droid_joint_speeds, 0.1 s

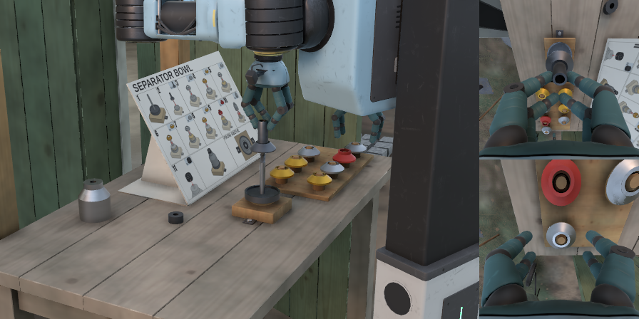R joints 72 69 -99 93 81 -65 2, 446 -386 64, -1 0 -100, 91 41 -1, 78, tips 19 -47 131, 19 47 131, -19 47 131, -19 -47 131. L joints 86 21 -96 115 -96 85 118, 347 5 191, 0 0 -100, 91 41 0, 16, tips 19 17 131, 19 -15 131, -19 -7 128, -19 7 128. Torso joints 806. Base. Camera -805 993 640, 74 -59 -33, -62 -78 0

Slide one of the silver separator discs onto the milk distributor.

[-0.17, -0.15, -0.02, -0.20, -0.03, 0.18, -0.02, 0.51, 0.000, 0.011, 0.000, 0.000, -0.009, 0.000, 0.000, -0.009, 0.000, 0.000, 0.000, 0.000, -0.08, -0.01, -0.09, -0.03, -0.12, -0.08, 0.00, 0.99, 0.000, 0.000, 0.000, 0.000, 0.000, 0.000, 0.000, 0.000, 0.000, 0.000, 0.000, 0.000, 0.000, 0.000, 0.000, 0.00]
